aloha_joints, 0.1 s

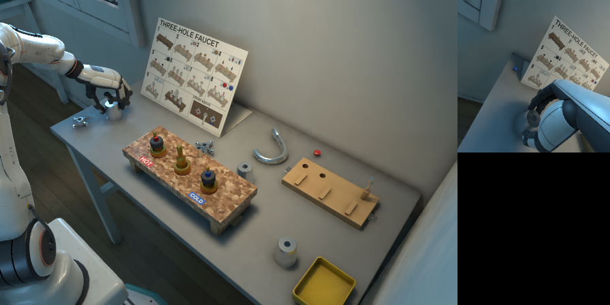R joints -53 31 89 -61 64 78, 552 451 50, 0 0 -100, 95 -30 0, 47, tips 22 31 177, 34 101 179, 9 98 178, -14 57 93, -30 56 84. Torso joints 392. Base. Camera 86 -519 777, 54 47 -70, 66 -76 -1
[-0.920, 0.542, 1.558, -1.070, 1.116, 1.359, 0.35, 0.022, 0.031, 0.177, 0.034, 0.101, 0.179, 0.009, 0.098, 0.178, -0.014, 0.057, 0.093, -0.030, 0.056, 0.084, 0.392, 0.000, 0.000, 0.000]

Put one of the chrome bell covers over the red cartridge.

[-0.920, 0.542, 1.558, -1.070, 1.116, 1.359, 0.22, 0.022, 0.044, 0.174, 0.033, 0.094, 0.177, 0.009, 0.092, 0.176, -0.014, 0.057, 0.089, -0.029, 0.056, 0.080, 0.392, 0.000, 0.000, 0.000]
